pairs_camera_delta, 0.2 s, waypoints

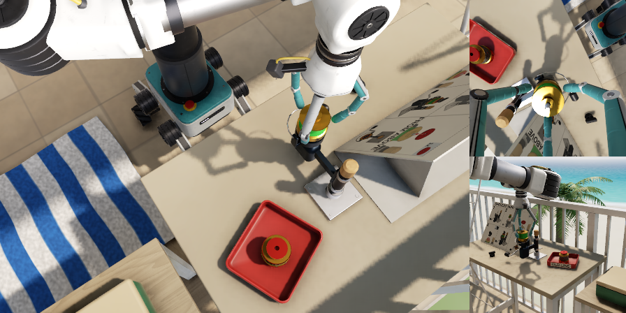R 145 -66 698, 4 37 93, 44 -84 32, 66, tips 0 -40 199, 33 20 199, -33 20 199. Camera 796, -4 -37 -93

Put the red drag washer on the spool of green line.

position x=+0 y=-3 z=-7 grip=+1 thumb thumb_x=+0 thumb_y=+1 thumb_z=+0 index index_x=+0 index_y=+0 index_z=+0
